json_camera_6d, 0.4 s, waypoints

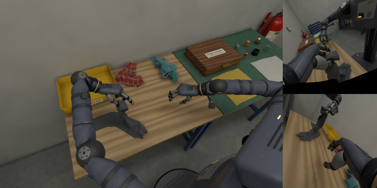R 191 36 876, -35 49 80, -92 -36 -19, 50, tips 15 15 125, 24 79 126, 6 80 125, -10 40 66, -21 39 60. L -94 53 768, 34 74 58, -93 36 8, 7, tips 23 -47 121, 23 -99 126, 6 -40 122, -10 -43 57, -22 -42 52. Base. Camera 875, -1 -59 -81
{"right": {"position": [0.191, 0.036, 0.876], "rotation": [-0.192, 0.795, -0.575, -0.916, -0.356, -0.187], "gripper": 0.050, "thumb": [0.015, 0.015, 0.125], "index": [0.024, 0.079, 0.126], "middle": [0.006, 0.080, 0.125], "ring": [-0.010, 0.040, 0.066], "little": [-0.021, 0.039, 0.060]}, "left": {"position": [-0.094, 0.053, 0.768], "rotation": [0.149, 0.566, -0.811, -0.928, 0.363, 0.083], "gripper": 0.007, "thumb": [0.023, -0.047, 0.121], "index": [0.023, -0.099, 0.126], "middle": [0.006, -0.040, 0.122], "ring": [-0.010, -0.043, 0.057], "little": [-0.022, -0.042, 0.052]}, "base": [0.000, 0.000, 0.000]}

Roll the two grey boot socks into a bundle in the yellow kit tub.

{"right": {"position": [0.190, 0.036, 0.876], "rotation": [-0.192, 0.795, -0.575, -0.915, -0.357, -0.188], "gripper": 0.050, "thumb": [0.015, 0.015, 0.125], "index": [0.023, 0.079, 0.126], "middle": [0.006, 0.079, 0.125], "ring": [-0.010, 0.041, 0.066], "little": [-0.021, 0.038, 0.059]}, "left": {"position": [-0.126, 0.069, 0.791], "rotation": [0.368, 0.421, -0.829, -0.795, 0.605, -0.046], "gripper": 0.011, "thumb": [0.016, -0.045, 0.122], "index": [0.023, -0.099, 0.126], "middle": [0.006, -0.043, 0.124], "ring": [-0.010, -0.043, 0.057], "little": [-0.021, -0.042, 0.051]}, "base": [0.000, 0.000, 0.000]}
